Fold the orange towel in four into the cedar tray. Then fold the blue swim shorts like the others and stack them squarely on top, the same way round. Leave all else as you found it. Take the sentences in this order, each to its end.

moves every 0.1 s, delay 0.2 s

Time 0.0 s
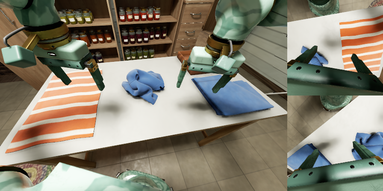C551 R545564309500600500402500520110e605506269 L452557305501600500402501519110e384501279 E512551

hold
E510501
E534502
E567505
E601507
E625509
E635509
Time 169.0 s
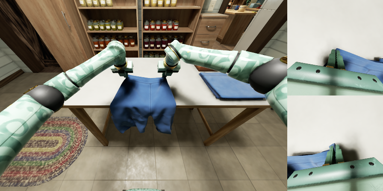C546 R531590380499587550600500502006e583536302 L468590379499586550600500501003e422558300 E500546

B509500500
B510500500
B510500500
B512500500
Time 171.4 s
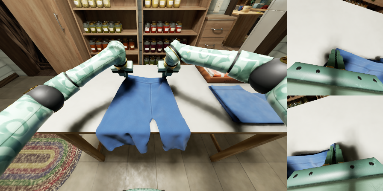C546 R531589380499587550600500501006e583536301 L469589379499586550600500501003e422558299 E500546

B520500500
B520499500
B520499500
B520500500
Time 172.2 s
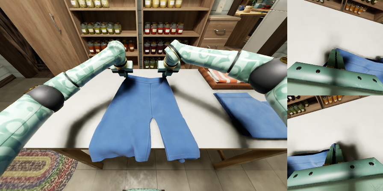C546 R531590380499587550600500502006e583536301 L469590379499586550600500501003e422558299 E500546

B517500500
B516500500
B515500500
B514500500
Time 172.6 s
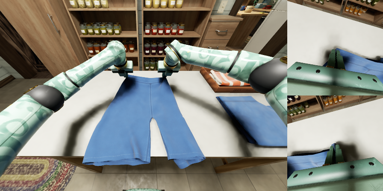C546 R531590380499587550600500502006e583536302 L468590379499586550600500501003e422558300 E500546

B514500500
B513500500
B512500500
B511500500
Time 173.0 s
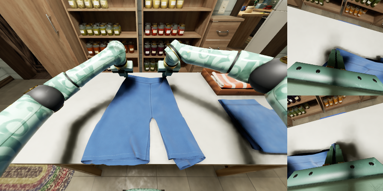C546 R531589380499587550600500502006e583536302 L468589379499586550600500501003e422558300 E500546

B509500500
B508500500
B508500500
B507500500
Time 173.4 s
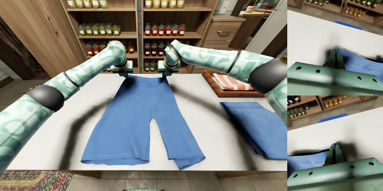C546 R531590380499587550600500502006e583536301 L468590379499586550600500501003e422558299 E500546

B506500501
B505500501
hold
B502500500
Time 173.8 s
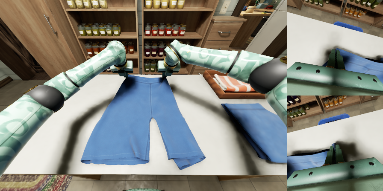C546 R531590380499587550600500502006e583536302 L468590379499586550600500501003e422558300 E500546

hold
hold
hold
hold
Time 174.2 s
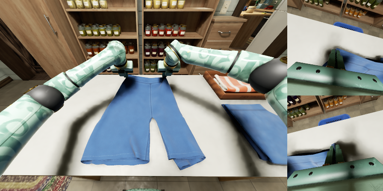C546 R531590380499587550600500502006e583536302 L469589379499586550600500501003e422558300 E500546

hold
hold
R500503500499500500500 L500503500499500500500
R500508501 L500508502498500500500
R500513503498500500500 L500514504497500500500
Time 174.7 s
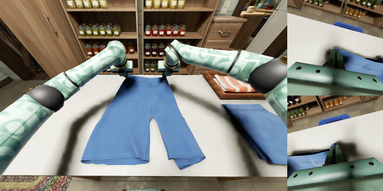C546 R531590380499587550600500502006e583536302 L468590379499586550600500501003e422558300 E500546

R500517505497500500500 L500517505497500500500
R500519505496501500500 L500518505497501500500
R500518504496501500500 L500518505497501500500
R500516504497500500500 L501517504497500500500
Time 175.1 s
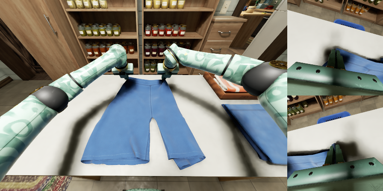C546 R531595382499588547600500501006e581539303 L468595381499588547600500501003e425559300 E500546

R500514504497500500500 L501514504497500500500
R500511502 L500511503498500500500
R500507501499500500500 L500507502498500500500
R500503500 L500503500
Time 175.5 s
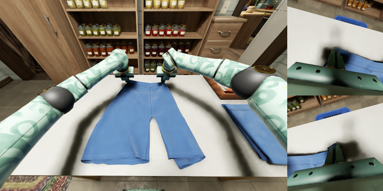C546 R531603384500591542600500501006e576543304 L468603383499591542600500501003e429560301 E500546

hold
hold
hold
R500500500500500500529
hold
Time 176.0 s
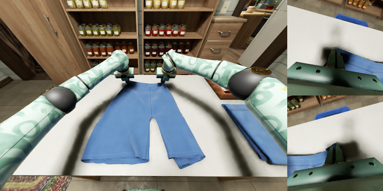C546 R531604384500591541600500501006e575544304 L468604384499591541600500501003e431560301 E500546

hold
hold
hold
R500499499
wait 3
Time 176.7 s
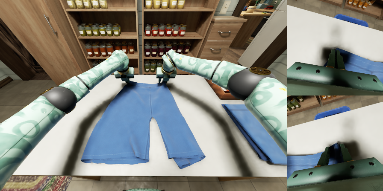C546 R531604384500591541600500501035e575545304 L468604384499591541600500501003e431560301 E500546

hold
R499495499500500500505
R498490499501500500515
R496484500502500500500
R496481500503500500507
R495481500503500500500
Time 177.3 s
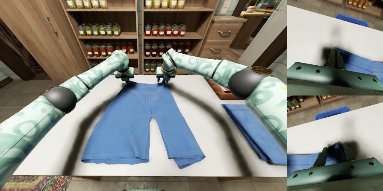C546 R531603384500591542600500501050e575544304 L468604384499591541600500501003e431560301 E500546

R496483500503500500503
R497487500
R498491499502500500500
R499495499
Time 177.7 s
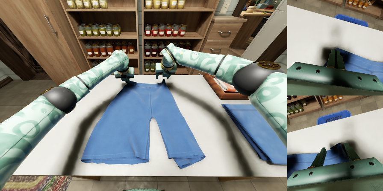C546 R529595384500589545600500501060e575540304 L468604384499591541600500501003e431560301 E500546

hold
hold
R503496491498500500500
R507493480496500501497
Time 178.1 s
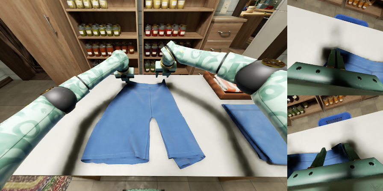C546 R528593384500588547600500501060e576539304 L468604384499591541600500501003e431560301 E500546

R512489468493500501500
R514488459491500500500
R514488455490500500500
R513490453490500500497
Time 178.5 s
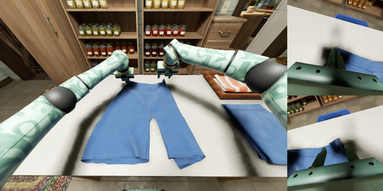C546 R531591377499591542600501501057e582536302 L468604384499591541600500501003e431560301 E500546

R512491454490501500500
R510492453489500500500
R508494453489500500500
R506495453489500500496
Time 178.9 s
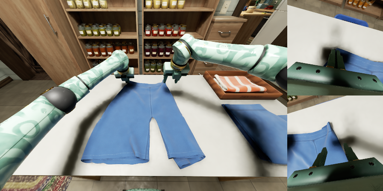C546 R536587361499595532600501501054e594531297 L468604384499591541600500501003e431560301 E500546

R504497453490500500500
R501498453489500500500
R499500452489500499500
R498501452489500499500
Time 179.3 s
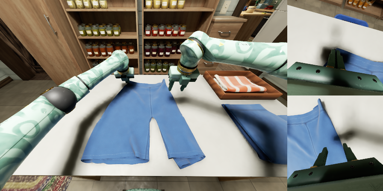C546 R539584340499598517600501500050e602528292 L468604384499591541600500501003e431560301 E500546

R497502451489500500500
R497503451489500500497
R496505450488500500500
R495505451488500500500
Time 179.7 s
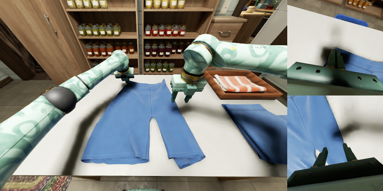C546 R539584323500600505600500500050e606528290 L468604384499591541600500501003e431560301 E500546

R494506452489500500500
R494507452489500500500
R494508453489500500500
R493508454489500500500
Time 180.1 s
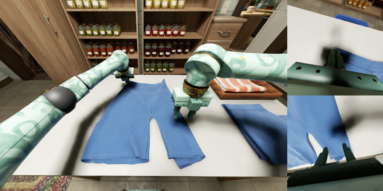C546 R537587300500599488600500500047e608531289 L468604384499591541600500501003e431560301 E500546

R493511456489500500500
R493515459490500500500
R493519464492500500500e494518505
R493520470493500500500e493517505
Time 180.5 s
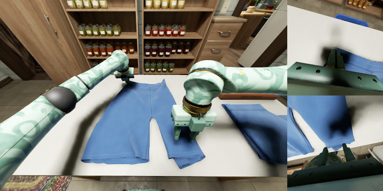C546 R535591281500596473600500500047e607537290 L468604384499591541600500501003e431560301 E500546

R494518477495500501500
R496513484496500501500
R498506492
R500502497
